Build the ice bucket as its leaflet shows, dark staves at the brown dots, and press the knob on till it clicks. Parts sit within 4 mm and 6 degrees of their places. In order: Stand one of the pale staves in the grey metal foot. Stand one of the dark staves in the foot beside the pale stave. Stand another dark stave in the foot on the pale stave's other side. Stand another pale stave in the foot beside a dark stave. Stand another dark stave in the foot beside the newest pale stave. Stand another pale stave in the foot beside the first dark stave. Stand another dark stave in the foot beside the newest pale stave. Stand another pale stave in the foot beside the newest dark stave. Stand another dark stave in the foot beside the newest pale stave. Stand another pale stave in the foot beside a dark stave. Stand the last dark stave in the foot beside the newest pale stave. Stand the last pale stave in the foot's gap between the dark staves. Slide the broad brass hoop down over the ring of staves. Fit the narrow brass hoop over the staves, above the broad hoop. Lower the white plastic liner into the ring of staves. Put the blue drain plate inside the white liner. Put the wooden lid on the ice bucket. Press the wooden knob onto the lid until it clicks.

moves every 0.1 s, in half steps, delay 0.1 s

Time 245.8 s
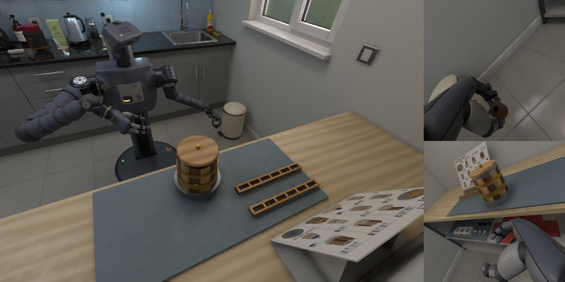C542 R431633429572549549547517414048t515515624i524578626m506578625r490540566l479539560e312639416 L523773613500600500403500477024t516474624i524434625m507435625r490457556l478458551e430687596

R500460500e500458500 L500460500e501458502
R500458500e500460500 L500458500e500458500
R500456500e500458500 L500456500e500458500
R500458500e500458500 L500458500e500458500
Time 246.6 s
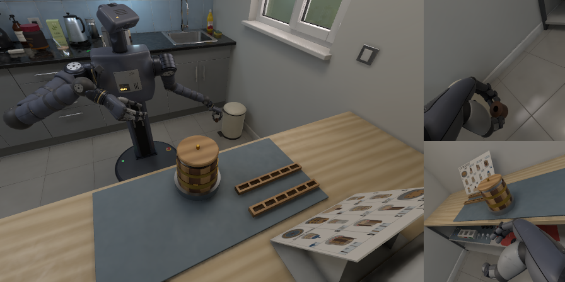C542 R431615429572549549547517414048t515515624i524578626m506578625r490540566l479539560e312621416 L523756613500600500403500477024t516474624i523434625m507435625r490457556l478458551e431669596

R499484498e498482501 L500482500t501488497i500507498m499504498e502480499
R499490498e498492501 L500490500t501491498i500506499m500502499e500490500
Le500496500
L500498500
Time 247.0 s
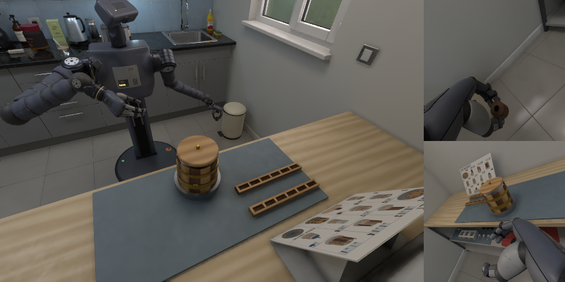C542 R431612429572549549547517414048t515515624i524578626m506578625r490540566l479539560e311617416 L523752613500600500403500477024t515474624i524433625m506436625r490457556l478458551e431664595

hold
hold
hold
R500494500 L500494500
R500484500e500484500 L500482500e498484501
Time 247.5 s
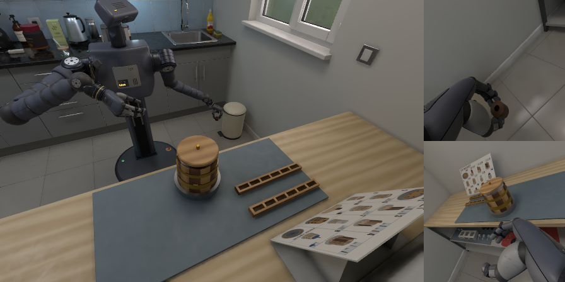C542 R431611429572549549547518414048t515515624i524578626m506578625r490540566l479539560e311617416 L523752613500600500403500477024t515474624i524433625m507435625r490457556l478458551e431664595

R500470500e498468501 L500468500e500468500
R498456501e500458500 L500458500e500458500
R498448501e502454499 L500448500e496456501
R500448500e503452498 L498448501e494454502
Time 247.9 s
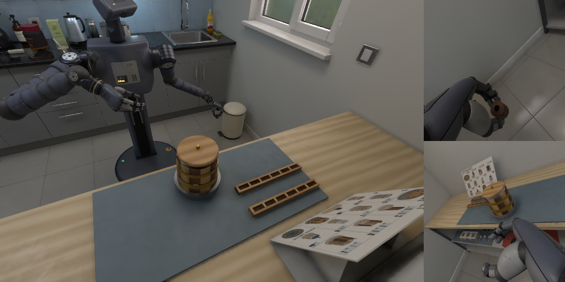C542 R431604429572549549547518414048t515515624i524578626m506578625r490540566l479539560e311611416 L524744613500600500403500477024t515474624i524433625m507435625r490457556l478458551e431659595

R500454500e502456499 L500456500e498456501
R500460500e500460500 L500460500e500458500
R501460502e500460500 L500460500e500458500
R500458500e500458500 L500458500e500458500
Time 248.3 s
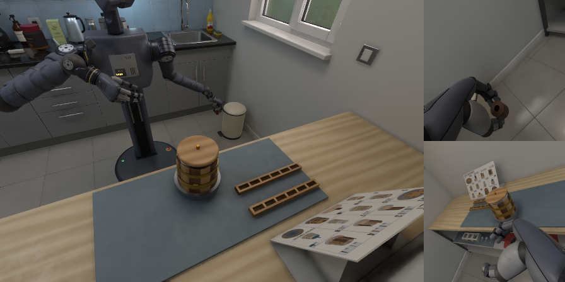C542 R431594429572549549547518414048t515515624i524578626m506578625r490540566l479539560e312601416 L523734613500600500403500477024t515474624i524433625m507435625r490457556l478458551e431649596

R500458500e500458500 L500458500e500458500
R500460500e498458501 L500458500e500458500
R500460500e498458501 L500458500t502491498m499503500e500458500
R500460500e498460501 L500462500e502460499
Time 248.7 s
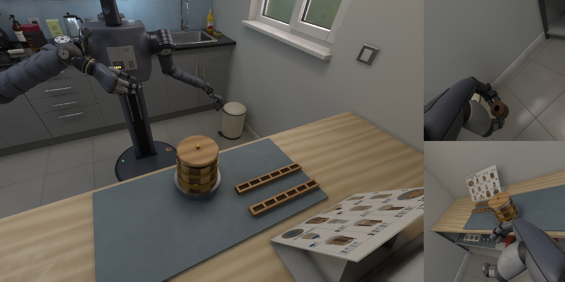C542 R431585429572549549547518414048t515515624i524578626m506578625r490540566l479539560e312592416 L523725613500600500403500477024t515474624i524433625m507435625r490457556l478458551e431640596

R500468500e497464502 L500470500e506462498
R500484500e497480502 L500484500e506476498
Le502492499
hold
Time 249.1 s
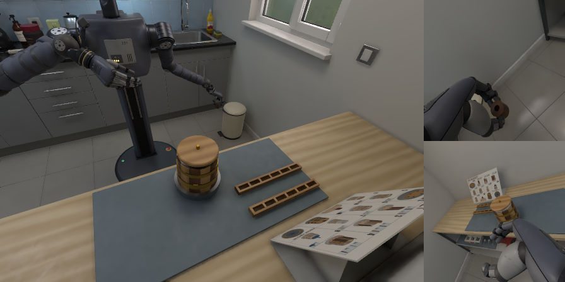C542 R431580429572549549547517414048t515515624i524578626m506578625r490540566l479539560e311585416 L523720613500600500403500477024t516474624i524433626m506436625r490457556l478458551e431632595

hold
L500498500i498507498
Lm500502499
L505484486500504500500t501496499i499503499m500501499
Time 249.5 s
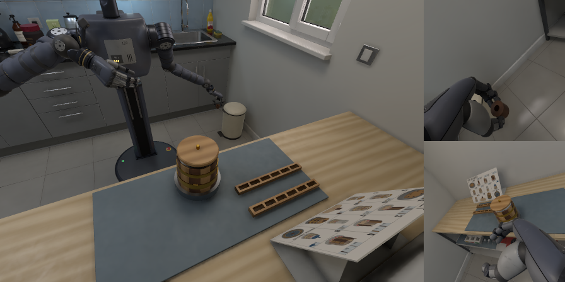C542 R431580429572549549547517414048t515515624i524578626m506578625r490540566l479539560e311585416 L523720613500600500403500477024t516474624i524433625m506436625r490457556l478458551e431633595

L512462463500510500500t500499500i501500500m500501500
L522438437500516500500t500499500
L527420414500522500500t499498500i500501500m501500500r500503510l501503509
L530408396500528500500t500492499i499503499m500502499r500503508l501503507
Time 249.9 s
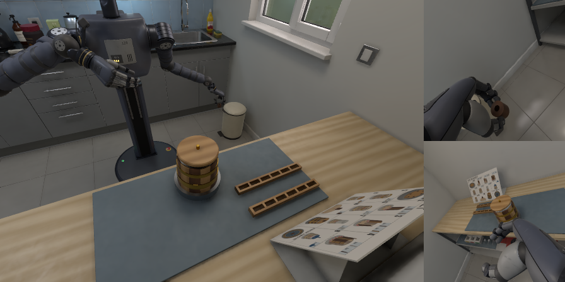C542 R431580429572549549547517414048t515515624i524578626m506578625r490540566l479539560e311585416 L527710603500600500401500485026t516475625i524432626m506436626r490457556l478458551e429632596

L531404383500530500500t500491498i499504499m500503498r500501503l500501503
L530406376500530500500i499505499m500504498l500500498
L528408372498530501500m500504499
L525412369498530501500t501493498r500500497l501499498
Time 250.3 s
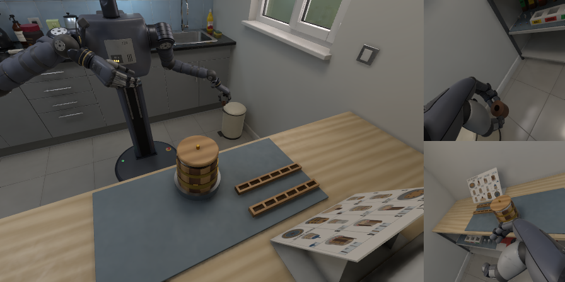C542 R431580429572549549547517414048t515515624i524578626m506578625r490540566l479539560e311585416 L533690577501600501400501507024t515474624i524433625m506436625r490459561l479460556e431630598

L521416367498530501500t501492498l501499498
L519420364498530501500r500499498
L519422361498530501500r500499498l500499498
L518426360500530500500
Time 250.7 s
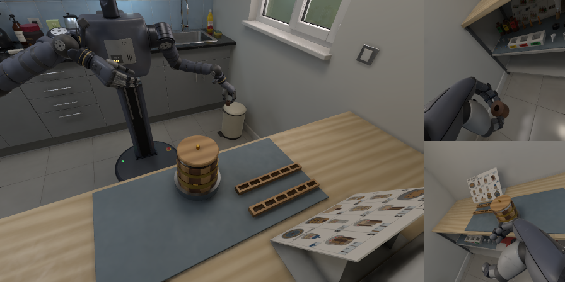C542 R431580429572549549547517414048t515515624i524578626m506578625r490540566l479539560e311585416 L538672548500600500404500529024t515474624i524433626m506436625r490459559l479460554e444630599

L517430358500530500500
L513432356498530501500
L511436355498532501500
L510440353500530500500
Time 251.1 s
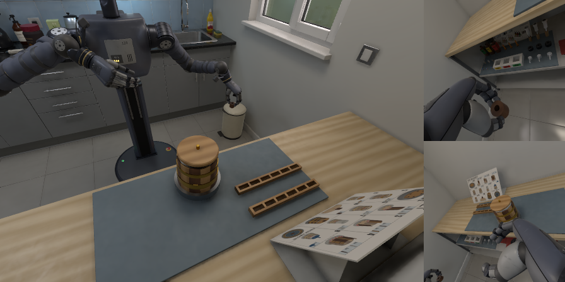C542 R431580429572549549547517414048t515515624i524578626m506578625r490540566l479539560e311585416 L541657517500600500413500550024t515474624i524433626m506436625r490458558l479459552e468630591

L510444353500530500500e619466425
L508448350497530500500e613458417
L506452348497530500500t502492499r499499499e601456404
L504458352498528501500e582462393
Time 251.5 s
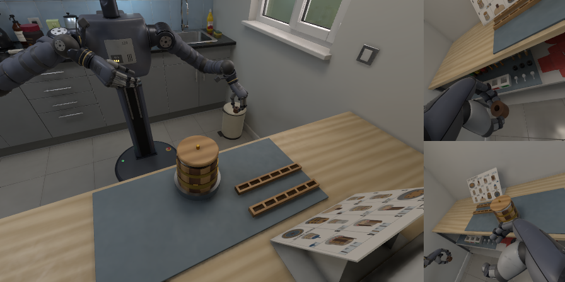C542 R431580429572549549547517414048t515515624i524578626m506578625r490540566l479539560e311585416 L542647489500600501425500566024t515474624i524433626m506436625r490458558l479459552e494623575

L505464360498528501500e560474385
L503472361497528500500t501493499e537492375
L501478355497528500500t501494499i500503499m500502499r500500501l500500501e517500363
L500488346497528500500t500496499m500501499r500501502l500501502
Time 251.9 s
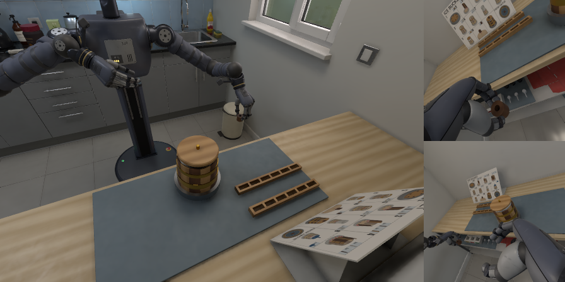C542 R431580429572549549547518414048t515515624i524578626m506578625r490540566l479539560e312585416 L544639459500600502440498580024t516474625i524433626m506436625r490458557l479459552e508617550

L497502340496528501500i500502499r500501503
L496518344497526500500t500497499m500501500r500501503l501501503
L494538368496516498500t500495499i499503500m500502500r500501503
L494552401t500492498i499505499m500503499r500500501l501500500
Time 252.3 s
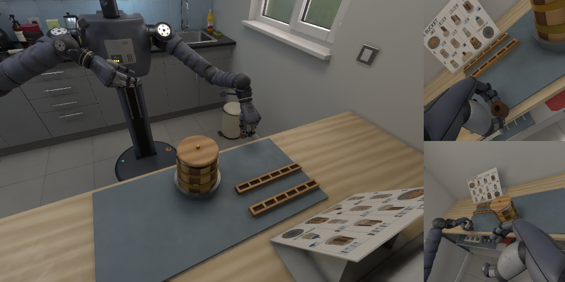C542 R431580429572549549547518414048t515515624i524578626m506578625r490540566l479539560e311585416 L544639426499600502457498590025t516474625i524432625m506436625r490459560l478460555e507614518

L496554440t500491498m500504498r500499498
L497544470l500500498
L497526487m500503499r500499497l500499498
hold
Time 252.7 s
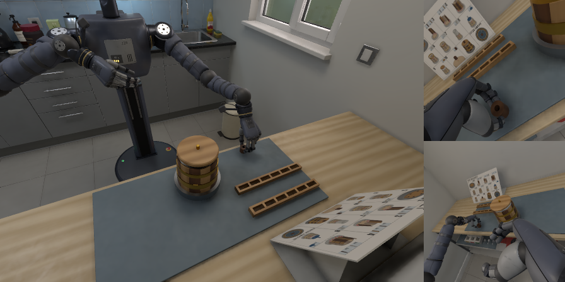C542 R431580429572549549547518414048t515515624i524578626m506578625r490540566l479539560e311585416 L544649411500600501460499591024t516474624i524433625m506436625r490458559l479460554e502614505

hold
hold
hold
R504498499499500498500 L497480500
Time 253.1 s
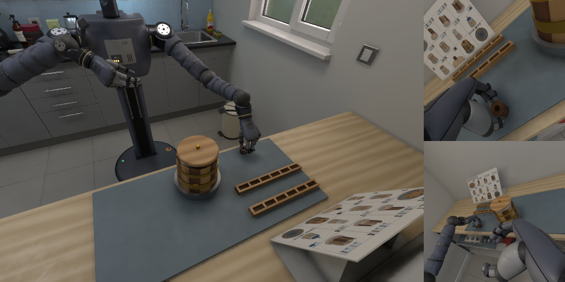C542 R431580429572549549547518414048t515515624i524578626m506578625r490540566l479539560e311585416 L544650411500600500460500591024t516474624i524433625m506436625r490458558l478459553e501614505

R509496498499498496500 L494458502501500502500
R514496499498498494500 L489436506501492512500
R516494498498498494500 L482426509504484525500
R519492498499498493500 L477422513507478535500
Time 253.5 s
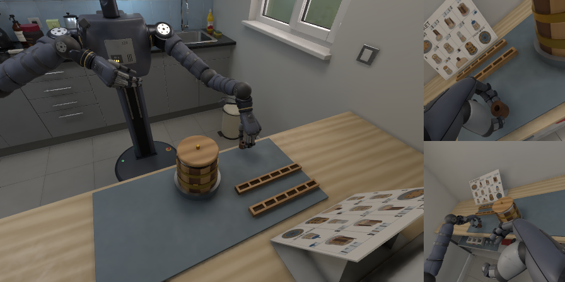C542 R433579429573548550549515414048t515515624i524578626m506578625r490540566l479539560e313586416 L542640412494600501456497590024t516474624i524433625m506436625r490458558l478459553e503612504

R520492497498496491500 L471426515509474544500
R524492494497496490500 L466430519508472547500
R526492495497496490500 L460434521508472547500
R528492496497496490500 L456438521510472545500t502492498r500500499l500500499
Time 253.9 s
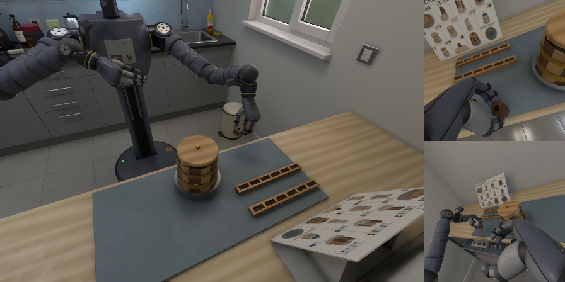C542 R438577428574544551552510415048t515515624i524578626m506578625r490540566l479539560e316588415 L534624416463593502444476579024t516474624i524433625m506436625r490458558l478459553e504605500

R528492496497496490500 L454440523510472548500
R528490496497496490500 L453442524510472548500
R528490494497496490500 L450444524510472548500e504494502
R528492494497498490500 L446446524510472548500e511498514
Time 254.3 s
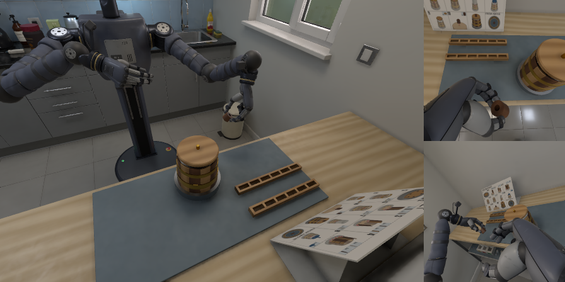C542 R445575427575539553556504417048t515515624i524578626m506578625r490540566l479539560e321590415 L523610420434575496441451564024t517474624i524433625m506436625r490458557l478459552e504602497

R528492496497498490500 L445448527508472547500e513504523
R528490496497496490500 L444452526508472547500e512510529
R528490496497496490500 L441452525508472549500e511514534
R529492495497496490500 L438454525508472549500e511518537
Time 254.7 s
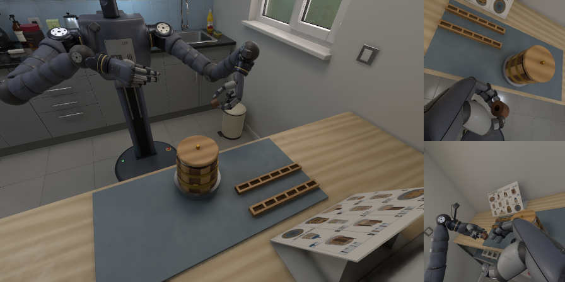C542 R450573426577535554558499418048t515515624i524578626m506578625r490540566l479539560e326592414 L512600424416553485448431550024t517474624i524433625m506436625r490458557l478459552e506603502

R528492494497496490500 L438454525510472548500e510520543
R526492495497496490500 L436456525510472548500e511520547
R525492496497496490500 L434456526508472549500e510520553
R522492498498498491500 L431458525508472549500e506524551
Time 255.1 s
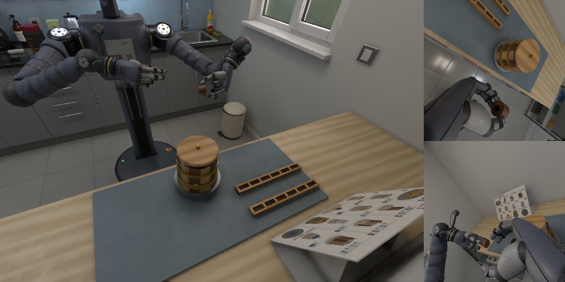C542 R457571425577530556560492421048t515515624i524578626m506578625r490540566l479539560e331594414 L496587430408519466469411534024t517474624i524433625m506436625r490458557l478459552e509607511

R519492498499498493500 L430458521510472548500e497532538
R515494496498498494500 L432460517508474547500
R514496495498498494500 L437464513507476542500
R512496496499498496500 L449472509506480534500t500492499
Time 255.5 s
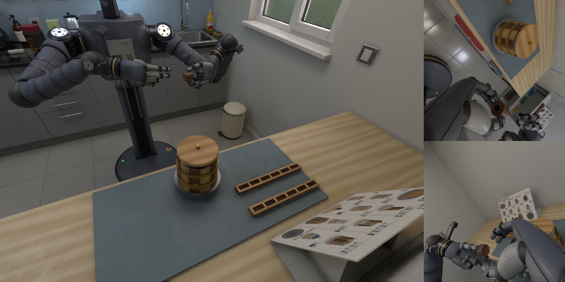C542 R461570424578527557561488422048t515515624i524578626m506578625r490540566l479539560e335594414 L482577433416491447495403524024t517474624i524433625m506436625r490458557l478459552e508614519

R510496500 L464480505503488523500
R506498501499500498500 L482490503500494513500
hold
L500500500t500493498i499504499
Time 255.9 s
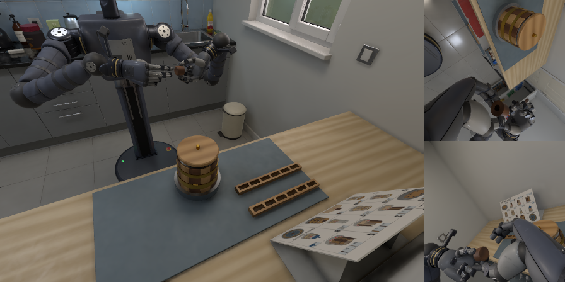C542 R463569424578526557562486423048t515515624i524578626m506578625r490540566l479539560e337595414 L476573434423481440507403523024t516474625i524433625m506436625r490458557l478459552e506618521

Lt500494498m500502499r500500501l501500501
R501500502 Lt500495499i500503500r500500502
R512504509502500496500 Lt500493498i500504499l501501502
R522510516504502495500 Lt500492498m500503499l500500501
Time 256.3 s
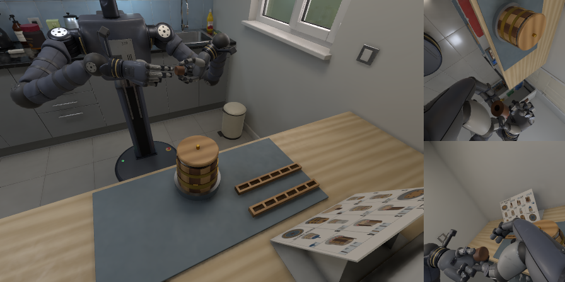C542 R463569424578525557561486422048t515515624i524578626m506578625r490540566l479539560e337595414 L476573434422480440507403523025t516474624i524432626m506436625r490458559l479459553e506618521

R529512518 Li499505499r500500499
R529508518502502496500 Ll500500499
R525508519
R521506517e521506504 Lt501492499
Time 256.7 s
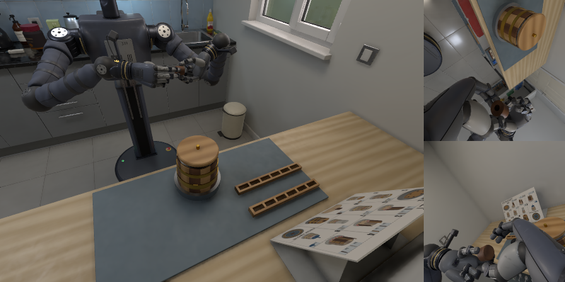C542 R469571428579522557560486421048t515515624i524578626m506578625r490540566l479539560e343599416 L476573434422480440507403523024t516474624i524433626m506436625r490458558l478459553e506618521

R514502512
R508502507
hold
R500500500 Lt501493498i499504499
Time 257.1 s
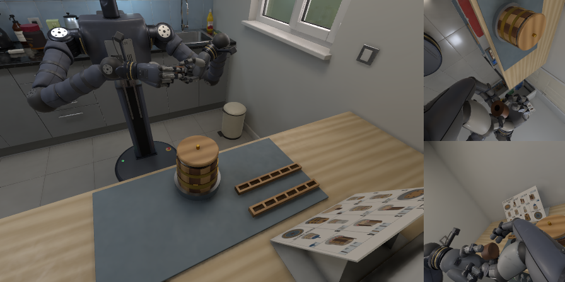C542 R472572430580521557560485421048t515515624i524578626m506578625r490540566l479539560e346601417 L476573434422480440507403523024t516474625i524433626m506436625r490458558l478459553e506618521

Rt500505500i500495500m500495500 Lt501494499m500502500
Rt500512500i500488500m500488500 Lt501495499i500503499r500500501l501500501
Rt500512500m500488500 Li500504499r500500502
Rt500504499i500498499m500498499r500500499l500501499
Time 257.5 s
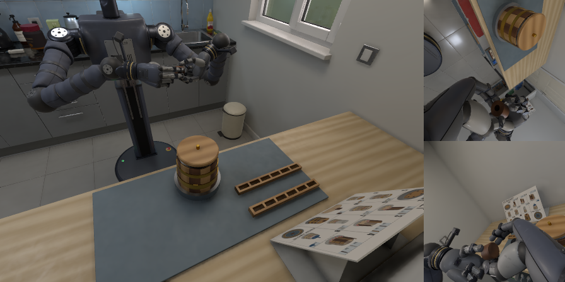C542 R472572430580521557560485421034t515522624i524570626m506571626r490540566l479539560e346601417 L476573434422480440507403523025t516474625i524432625m506436625r490458559l479459553e506618521

Rt500501500i500497500m500497500r501500500l500501500 Ll500500501
Rt500502499i499497499m500497499r500500499
Rt500506499i499494499m500495499r500500497l500500498 Lt500495499i499503499
hold
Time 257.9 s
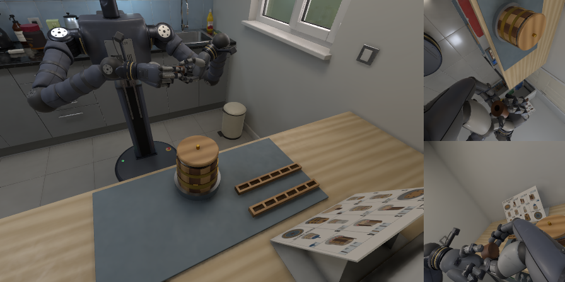C542 R472572430580521557560485421028t515524624i524567625m506567625r490540566l479540560e346601417 L476573434422480440507403523025t516474625i524432625m506436626r490458560l479459554e506618521

Rm500497499r500500497l501500497 Lr500501501
Rt501506499r500500497l501501498 Lt501494499i499504500m500502499
Rl501501498 Lt501493499m500503499r499500500
Rr500500497l500500498 Li500505499r500499499
Rl500500498 Lt501494499i500504499l500500499
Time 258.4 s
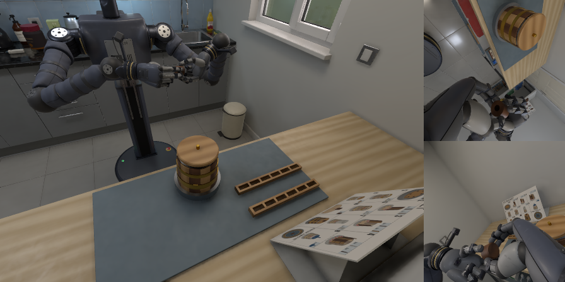C542 R472572430580521557560485421027t515525624i524567625m506567625r490540561l479540556e346601417 L476573434422480440507403523025t516474625i523432626m506436625r490459561l479459555e506618521

Lt500496499i500503499m500502499
Rt500506499r500501498l500501498 Lt500498500i499501500m500501500l501500500
Lt500501500i499499500m500499500r500501501l500500501
Lt500502500i500497500m500497500
Rr500502499 Lt500503500i500496500m500496500
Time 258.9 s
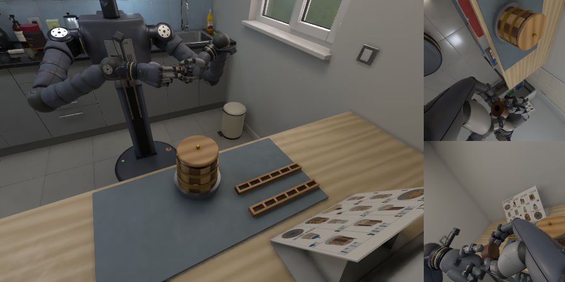C542 R472572430580521557560485421027t515525624i524567625m506567625r490541558l478541553e346601417 L476573434422480440507403523027t516475625i523431626m506435626r490459560l478459554e506618521

Lt500504500i500495500m500495500
Lt500511500i500490500m500487500r500500502l500500502
Lt500509500l501501503
Li500495500
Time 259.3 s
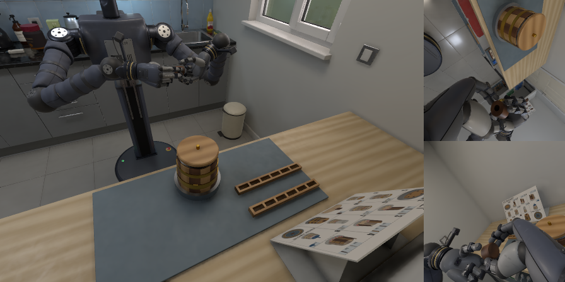C542 R472572430580521557560485421027t515525624i524567625m506567625r490542557l478541553e346601417 L476573434422480440507403523043t516482625i523423626m506425626r490459562l478460556e506618521

Lr500500502l501501503
Lt499500500l500500502
Lr500500502
R496500498 Lr500500502l500500501
R484496489
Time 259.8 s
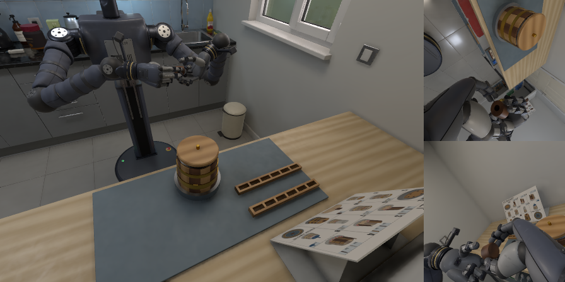C542 R472572430580521557560485421027t515525624i524567625m506567625r490542557l478541553e346601417 L476573434422480440507403523050t515486625i523420626m506420626r490459565l479460559e506618521

R468494479498500504500
R458492472487496515500
R453492466474492528500
R452494464466492534500
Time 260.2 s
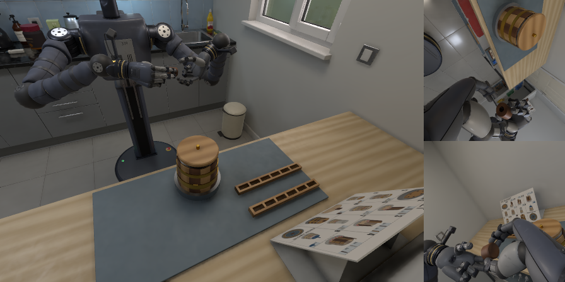C542 R465571425577531556562485423027t515525624i524567625m506567625r490542557l478541553e340595415 L476573434422480440507403523050t515486625i523420626m506420626r490459566l479461560e506618521

R451500467465492537500
R453506468465492537500
R453512468465490537500 L497500500501500502500
R456518469465490537500 L489506499504500505500
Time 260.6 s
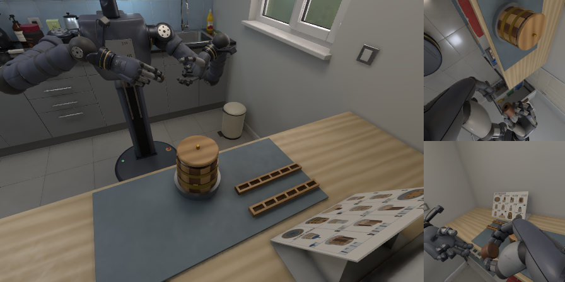C542 R454573417560564548571484432027t515525624i524567625m506566625r490542557l478541553e333579412 L476573434422480440507403523050t515486625i523420626m506420626r490459566l479461560e506618521

R460522471465492537500 L478512497506500508500
R462528474465492537500 L469518496507500512500
R464534477465492537500e498460501 L466520496508500514500
R468540479465492537500 L466520496508500514500
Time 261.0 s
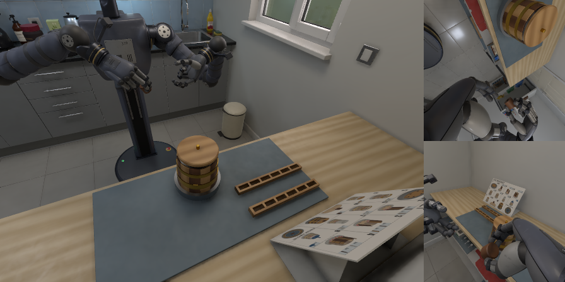C542 R444580410537587532579488440027t515525624i524567625m506566625r490542557l478541553e331571411 L471576433424478439514403518050t515486625i523420626m506420626r490459566l479461560e504620521

R474544482465492537500 L465518497508500514500
R480550488467492536500 L465520497509502515500
R487550493470492533500 L468520497511502514500
R492544496478494524500 L469518496510500513500
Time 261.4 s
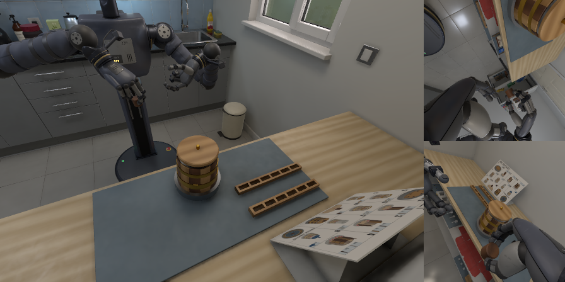C542 R438591406510599509585496447027t515525624i524567625m506566625r490542557l478541553e333564412 L463580433426474438525404511050t515486625i523420626m506420626r490459566l479461560e501625521

R497532500485496514500 L475514497506500511500
R498518501492498506500 L486510498
L494504499501500502500
R500500500
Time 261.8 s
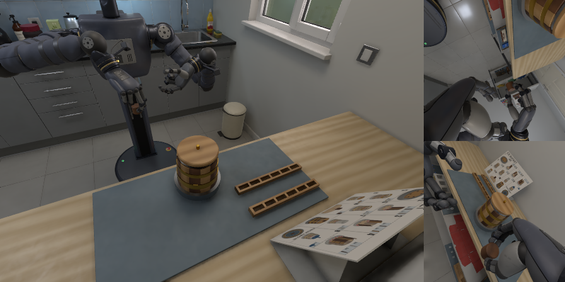C542 R437596405500600500586500450027t515525624i524567625m506566625r490542557l478541553e336564412 L459583432428472437531405508050t515486625i523420626m506420626r490459566l479461560e498628521

hold
hold
B507500504
B519500511
B533501519
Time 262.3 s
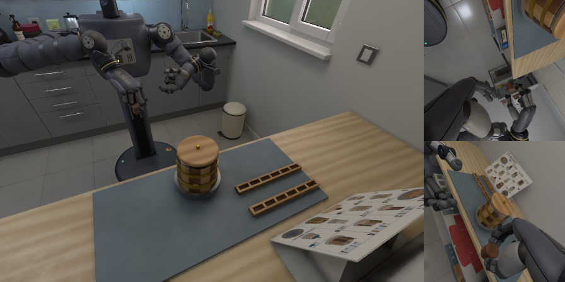C542 R438596405501600500587499450027t515525624i524567625m506566625r490542557l478541553e337564411 L460582432429472436530405508050t515486625i523420626m506420626r490459566l479461560e498628521

R507506489501500502500 B545501525
B554501529
R505502496 L505502496 B559502532
B562502535
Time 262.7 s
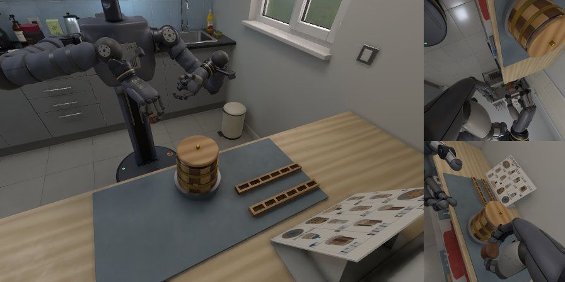C542 R457597390500600500590500457027t515525624i524567625m506566625r490542557l478541553e353564392 L477583419434472430530405510050t515486625i523420626m506420626r490459566l479461560e507628513

R501498504 B561502533
B557502531
B550501528
B541501522
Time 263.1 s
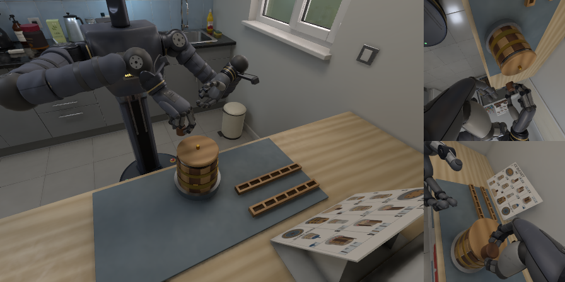C542 R480597378500600500594500465027t515525624i524567625m506566625r490542557l478541553e380563366 L498583407440472425529405512050t515486625i523420626m506420626r490459566l479461560e520627503

B529501516
R494496505 B515500508
L492496506
Rt502506499i500497500
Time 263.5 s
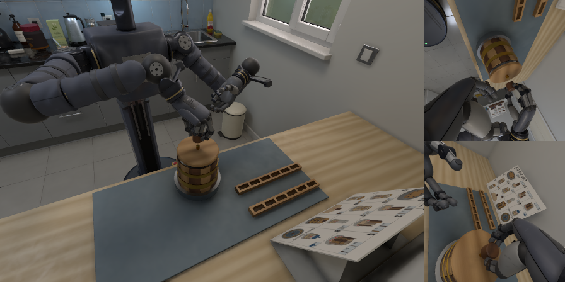C542 R494597370500600501595500470027t515525624i524567625m506566625r490542557l478541553e394563355 L510583401444472422529405514050t515486625i523420626m506420625r490459566l479461560e527627498

hold
hold
hold
hold
